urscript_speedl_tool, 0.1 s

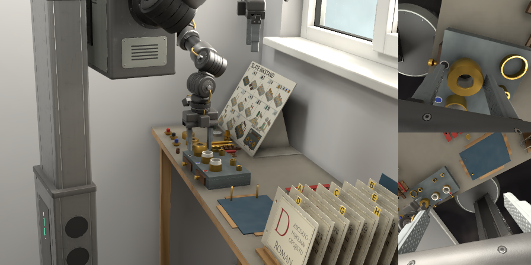R 151 244 1580, 0 100 0, 2 0 -100, 110. L 18 627 1830, 0 100 0, 94 0 35, 58. Base. Camera 701, 1 30 95, 100 -3 0

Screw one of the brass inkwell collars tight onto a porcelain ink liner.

speedl(in_tool([0.000, 0.000, 0.000, 0.00, 0.00, 0.00]), a=5) # right
rq_move(0) # right
speedl(in_tool([-0.004, -0.003, 0.000, 0.00, 0.00, -2.00]), a=5) # left
rq_move(121) # left
set_base([0.000, 0.000, 0.00])
